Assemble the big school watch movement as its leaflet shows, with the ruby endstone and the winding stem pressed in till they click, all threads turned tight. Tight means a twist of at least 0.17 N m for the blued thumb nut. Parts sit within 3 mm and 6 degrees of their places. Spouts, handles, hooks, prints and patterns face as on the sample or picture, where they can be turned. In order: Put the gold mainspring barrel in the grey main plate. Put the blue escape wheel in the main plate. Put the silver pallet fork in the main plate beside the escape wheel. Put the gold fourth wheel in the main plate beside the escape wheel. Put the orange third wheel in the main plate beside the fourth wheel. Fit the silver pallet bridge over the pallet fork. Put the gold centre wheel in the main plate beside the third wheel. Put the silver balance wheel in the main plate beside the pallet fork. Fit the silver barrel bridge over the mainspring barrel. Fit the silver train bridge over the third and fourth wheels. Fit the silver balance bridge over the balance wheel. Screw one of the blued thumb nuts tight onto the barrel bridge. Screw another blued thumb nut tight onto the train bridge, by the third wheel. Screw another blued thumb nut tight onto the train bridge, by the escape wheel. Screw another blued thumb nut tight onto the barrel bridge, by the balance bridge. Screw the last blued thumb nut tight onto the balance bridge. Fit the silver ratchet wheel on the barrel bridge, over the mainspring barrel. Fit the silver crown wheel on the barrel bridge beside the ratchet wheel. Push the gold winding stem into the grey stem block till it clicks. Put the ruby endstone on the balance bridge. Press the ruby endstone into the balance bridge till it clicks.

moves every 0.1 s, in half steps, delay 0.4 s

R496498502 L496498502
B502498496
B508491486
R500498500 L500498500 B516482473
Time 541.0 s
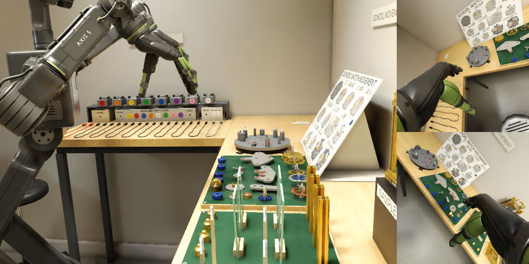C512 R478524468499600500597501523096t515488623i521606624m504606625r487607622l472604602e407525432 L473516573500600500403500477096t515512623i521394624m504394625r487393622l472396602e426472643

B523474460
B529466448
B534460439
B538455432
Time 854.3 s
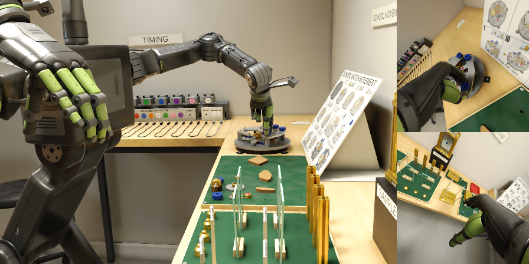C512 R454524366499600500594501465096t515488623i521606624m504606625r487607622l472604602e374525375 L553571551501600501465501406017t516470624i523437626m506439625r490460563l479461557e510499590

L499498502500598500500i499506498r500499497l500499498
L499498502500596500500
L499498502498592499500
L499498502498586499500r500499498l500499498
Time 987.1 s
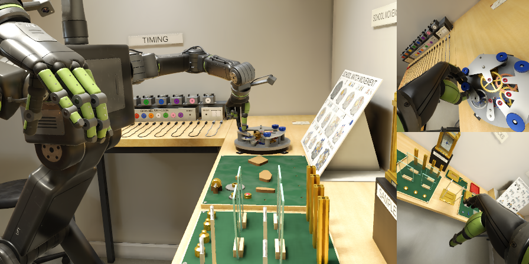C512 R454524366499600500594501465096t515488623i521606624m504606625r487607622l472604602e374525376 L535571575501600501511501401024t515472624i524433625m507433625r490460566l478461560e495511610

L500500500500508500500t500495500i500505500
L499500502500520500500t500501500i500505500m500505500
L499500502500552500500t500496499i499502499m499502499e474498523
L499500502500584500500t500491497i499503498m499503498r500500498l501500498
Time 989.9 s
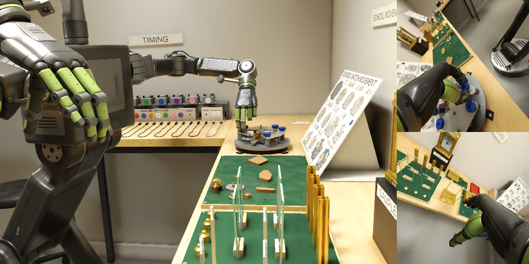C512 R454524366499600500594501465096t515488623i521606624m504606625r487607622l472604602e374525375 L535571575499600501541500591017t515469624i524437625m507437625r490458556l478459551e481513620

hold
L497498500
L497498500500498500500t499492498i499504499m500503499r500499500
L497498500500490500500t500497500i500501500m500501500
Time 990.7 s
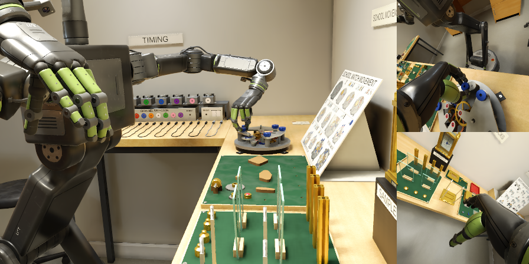C512 R454524366499600500594501465096t515488623i521606624m504606625r487607622l472604602e374524376 L535571575499600501584500555017t516470624i524438625m507438625r490458556l478459551e491511613

L499498502498400499500
L499498502498402499500m500499500r500500502l500501501
L499498502500408500500r500500504l500501503e419522527
L500498500500412500500r500501503l500501503
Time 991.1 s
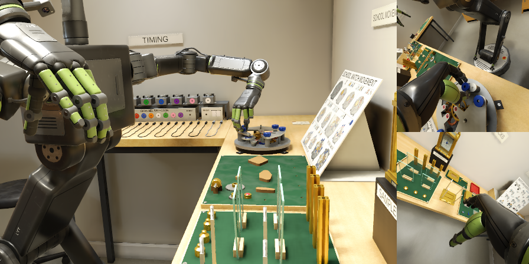C512 R454524366499600500594501465096t515488623i521606624m504606625r487607622l472604602e374524375 L535571575499600502550499587023t515473625i524435625m507435625r490458556l478459551e480513621

L500498497498416499500i500499500r500501506l501501506
L498498499498420499500
L500498500500422500500t499500500r500501504
L500498500499424502500r500500502l500500502e465506505
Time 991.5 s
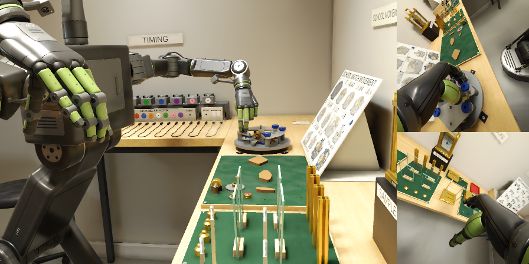C512 R453524366499600500594501465096t515488623i521606624m504606625r487607622l472604602e374525375 L535572575499600502489498599024t516473625i524435625m507434625r490458558l478460552e467516626

L500498500499424502500r500500502
L500498500500422500500
L500500500500422500500l500500501
L500500500500418500500
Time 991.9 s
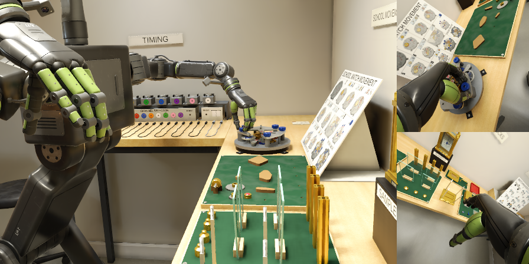C512 R453524366499600500594501465096t515488623i521606624m504606625r487607622l472604602e374524375 L535571575500600502429499570024t515473625i524434625m507434625r490460564l479461558e453518630

L503500500500414500500e546500491
L503500500500408500500
L502498501500402500500
L502498501500398500500
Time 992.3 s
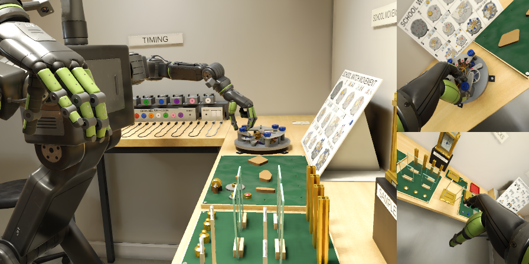C512 R453524366499600500594501465096t515488623i521606624m504606625r487607622l472604602e374524376 L534571575500600501402500519025t515473625i524434625m507434625r490460566l479461559e453517629

L503498500500398500500
L502500501500398503500
L500500500500398503500
L500500500500398503500e576484448
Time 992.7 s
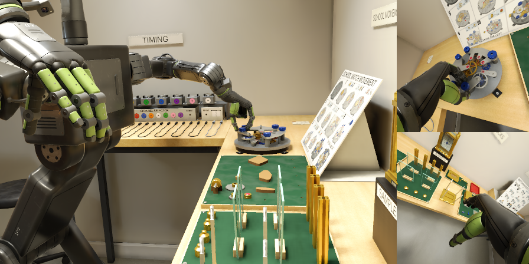C512 R453524366499600500594501465096t515488623i521606624m504606625r487607622l472604602e374524376 L535571575501600500413501451025t515473625i524434625m507433625r490460566l478461560e471515625

L499500502500398503500
Re500498500 L499498502502424501500e541486466
L499500502500466500500
L499498502
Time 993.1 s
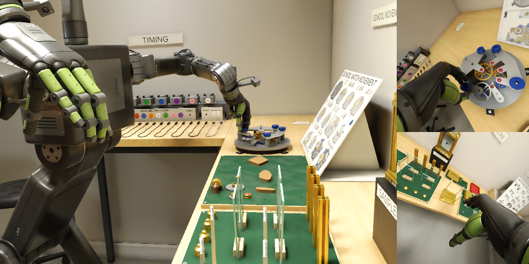C512 R454524366499600500594501465096t515488623i521606624m504606625r487607622l472604602e374524376 L535571575502600500461501408025t515473625i524434625m507433625r490460566l478461560e486513617

hold
hold
hold
hold
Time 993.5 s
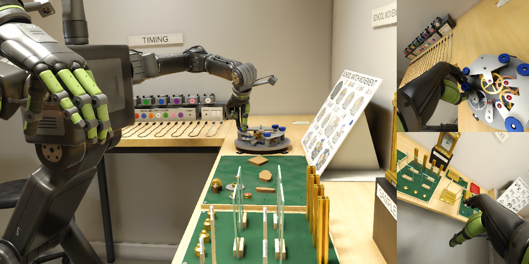C512 R454525366499600500594501465096t515488623i521606624m504606625r487607622l472604602e373524376 L535571575501600501513501401025t515473625i524434625m507434625r490460566l478461560e495510610

L500500500
hold
hold
Lt500494500i500505500m500505500
L499500502500502500500
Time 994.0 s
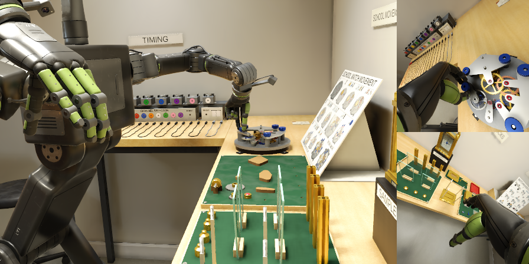C512 R454524366499600500594501465096t515488623i521606624m504606625r487607622l472604602e373524376 L535571575501600501513501401025t515473625i524434625m507434625r490460566l478461560e495510610

L499500502500508500500i500505500m500505500
L499500502500520500500t500498500i500501500m500501500
L499500502500552500500t501493498i499502499m499502499r500500499l500500499
L499500502500584500500t501489497i499504499m499504498r500500497l501500497
L499500502500598500500t500488496i499505498m500504498
L499500502500602500500r500500497
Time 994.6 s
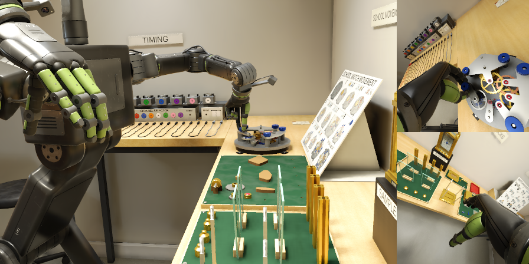C512 R454524366499600500594501465096t515488623i521606624m504606625r487607622l472604602e373524376 L535571575501600501510501401018t515471625i524437626m507437626r490460566l478461560e495510610

L499500502500602500500t499490497r500500497l501500498
L499498502498602499500l500500498
L499498502498600499500r500500497l500500498e392524538
L500500500500598500500r500500497l500500498
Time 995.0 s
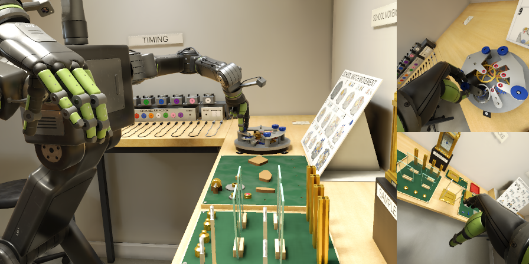C512 R454524366499600500594501465096t515488623i521606624m504606625r487607622l472604602e373524376 L535571575501600500450501414017t516469624i524437625m506437625r490460563l479461557e481513620

L498500499500596500500e418524519
L500498500498592499500r499499497l500499498
L500498500497586497500
L500498500498582499500e483486505
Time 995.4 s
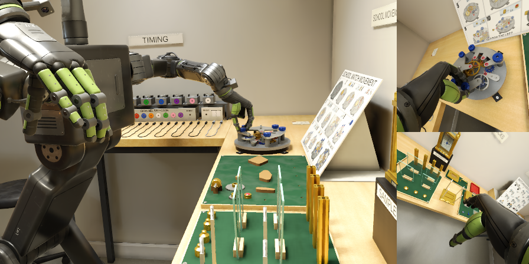C512 R453524366499600500594501465096t515488623i521606624m504606625r487607622l472604602e373524376 L535571575500600500407500464017t515469624i524437625m506437625r491460561l479461555e464516627

L500498500500578500500m500506498r500499499l500499499
L500498500500578500500
L500498500498576499500
L500498500500578500500r500498499l500499499
